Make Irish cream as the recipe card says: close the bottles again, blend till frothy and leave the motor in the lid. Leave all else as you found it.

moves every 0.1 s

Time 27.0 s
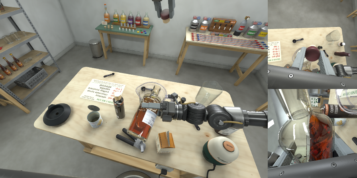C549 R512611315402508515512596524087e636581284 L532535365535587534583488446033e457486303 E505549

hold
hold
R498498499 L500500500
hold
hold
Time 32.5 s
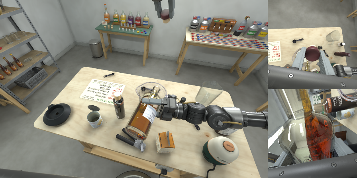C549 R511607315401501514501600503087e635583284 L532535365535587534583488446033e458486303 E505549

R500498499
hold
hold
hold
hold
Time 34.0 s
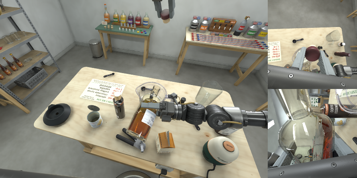C549 R511612315402509516513596526087e635582284 L532535365535587534583488446033e458486303 E505549

hold
R500498499499500501500
hold
hold
R500498499499500500500
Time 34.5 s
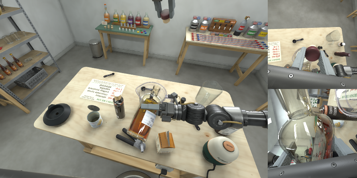C549 R511613315402510516514595529087e635582284 L532535365535587534583488446033e458486303 E505549

R500499500501500499500
R500501501504500498500
R501504503509500496500
R505505504514500494500
R516496499515500493500e511484494
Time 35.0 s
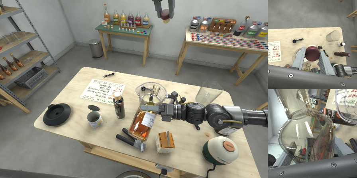C549 R512615316403515518521588542087e635580285 L532535365535587534583488446033e458486303 E505549

R529483495514500493500
R537467502513500494500
R538456515513500495500
R533452530513500495500
R526454541513500494500
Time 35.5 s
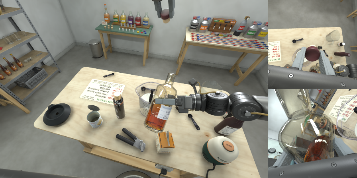C548 R529600322405522522531571563087e646563276 L532535366535587535583488446033e457486303 E505549

R519458550513501494500e500467505
R516461556514501494500e494471512
R512465558515501494500e489474517
R511468560516501493500e486478520
R508474562518501492500
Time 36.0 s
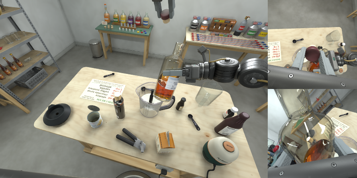C549 R537583349408527529539548579087e643549282 L532535365535587534583488446033e458486303 E505549

R507478564520500491500
R506485563522500489500
R506489560524501489500
R506491545519501491500
R506491528513501494500
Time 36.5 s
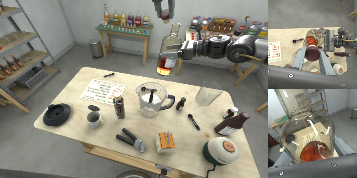C549 R541577379414531540544508590087e632544294 L532535365535587534583488446033e458486302 E505549

R505492511
R502495502
hold
hold
hold
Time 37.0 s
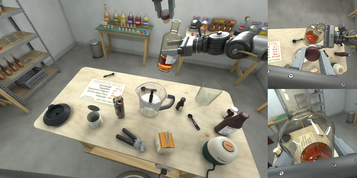C549 R542575382415531542544502590087e630543295 L532535365535587534583488446033e457486303 E505549

hold
R500497498
hold
hold
R500506498505500495500 L497516498
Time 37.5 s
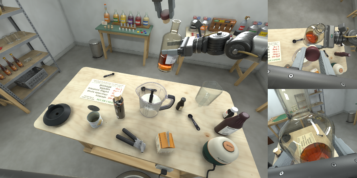C549 R542575382415531542545502590087e630543295 L532535365535587534583488446033e457486303 E505549

R501518499511500489500e498494501 L496533498
R501530500517500482500 L498543499e487515516
R501534501520499478500 L501539500
R502531499518499480500 L502525498
R504524498513500485500
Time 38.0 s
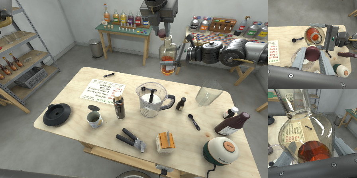C549 R543590383425542552539465585087e629541296 L532552365535587534583488446033e453492309 E505549

R503511497507500492500
hold
L499499498
hold
hold
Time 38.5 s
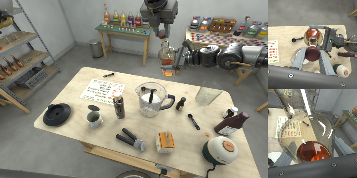C549 R543593383428544554536458583087e629542297 L532552365535587534583488446033e453493309 E505549

hold
L503504501
L505509503
L507512504
L507512505
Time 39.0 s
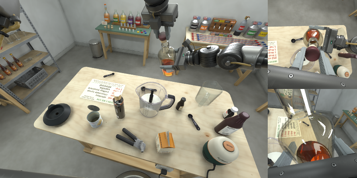C549 R543593383428544554537458583087e629542297 L534556367535587534583488446033e455495311 E505549

L505510504
L503506501
L501501499
hold
hold
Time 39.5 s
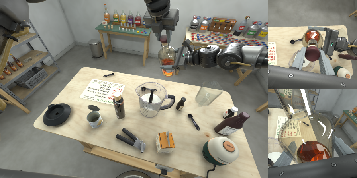C549 R543593383428544554537458583087e629542296 L535559368535587534583488446033e457497312 E505549

hold
hold
L499500499
hold
L500502499
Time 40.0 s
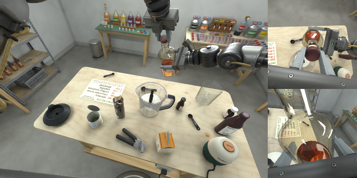C549 R543593383428544554537458583087e629542296 L535559368535587534583488446033e457497312 E505549

L501504499
L502505500
L502504501
L501503501
L501503500
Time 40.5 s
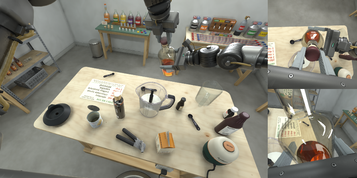C549 R543593383428544554537458583087e628542296 L536561369535587534583488446033e458499313 E505549

hold
hold
hold
hold
hold
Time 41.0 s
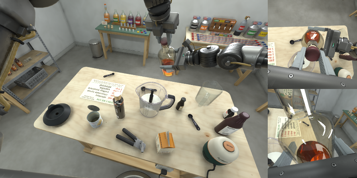C549 R543593383428544554537458583087e629542297 L537562369535587534583488446033e458499313 E505549

L499499498
hold
L499498498
hold
hold
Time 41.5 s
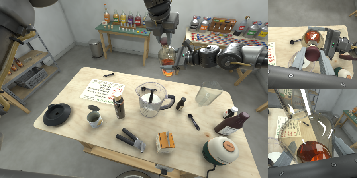C549 R543593383428544554537458583087e629542296 L537562369535587534583488446033e458499313 E505549

hold
L500501499
L501503500
L502507501
L503510502
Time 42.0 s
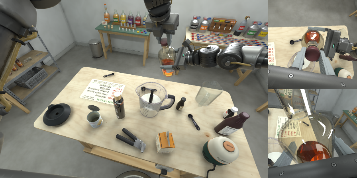C549 R543593383428544554537458583087e629542297 L537563370535587534583488446033e459500313 E505549

L504512503
L505513504
L504511503
L502507500
L499500497
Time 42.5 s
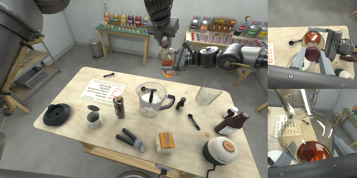C549 R544596383429545554537459583087e628542297 L538566371535587534583488446033e460502314 E505549

L496493494
L496491494
L497493495
hold
L499498498
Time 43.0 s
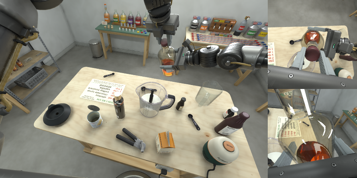C549 R543593383428544554536458583087e629542297 L537563370535587534583488446033e459500314 E505549

hold
hold
hold
L500500499
L501503500
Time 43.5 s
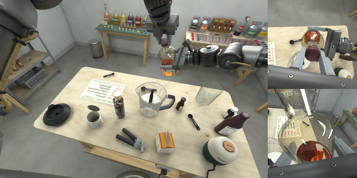C549 R543593383428544554537458583087e629542297 L537563370535587534583488446033e459500313 E505549

L503508502
L504512503
L506515505
L506516505
L503512502
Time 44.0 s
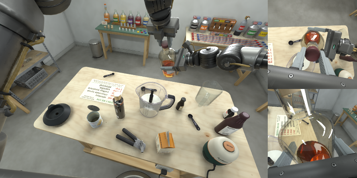C549 R544596383429545554537459583087e628543297 L539567371535587533583487445034e461503314 E505549

L500506500
L497498496
L495492494
L495491494
L496493495
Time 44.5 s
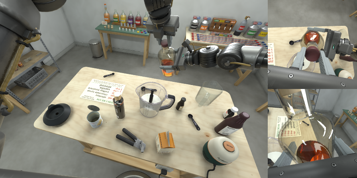C549 R543594383428544554536457583087e628541297 L538564370535587535583488446033e459501314 E505549

L497496497
L498497498
hold
hold
hold
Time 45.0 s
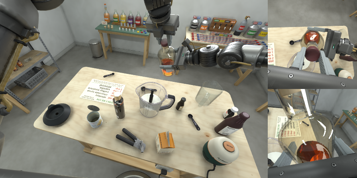C549 R542593383428544554536457583087e628541296 L537564370535587535583488446033e459500313 E505549

L498497497500500500518
hold
hold
hold
hold
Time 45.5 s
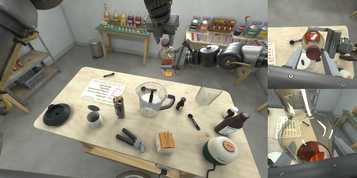C549 R543593383428544554536458583087e629542296 L537563370535587535583488446051e459500313 E505549

L499499498
L497493496
L493483492
R503500500501502500500 L490475489
R508504503501506502500 L488472487
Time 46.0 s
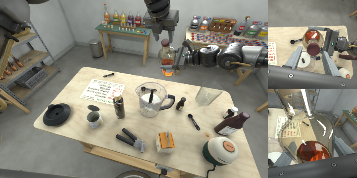C549 R543594383428543555537458583087e629542296 L535558368535587535583488446051e456497311 E505549

R520510509500513505500 L490478489
R534517516498522509500 L495488494
R546523519498529512500
R553528517498533514500
R555531514498535515500e510534488
